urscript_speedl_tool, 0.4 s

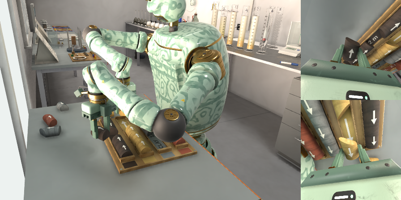R -112 456 971, 0 100 0, -92 0 -40, 41. L -162 433 735, 1 100 -1, 64 0 77, 41. Base. Camera 526, 1 39 92, 100 -2 0

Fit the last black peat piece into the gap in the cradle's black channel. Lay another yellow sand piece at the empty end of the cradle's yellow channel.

speedl(in_tool([0.001, 0.003, 0.012, 0.00, -0.01, 0.00]), a=5) # right
rq_move(179) # right
speedl(in_tool([-0.001, 0.001, 0.000, 0.00, 0.00, 0.00]), a=5) # left
rq_move(179) # left
set_base([0.000, 0.000, 0.000])
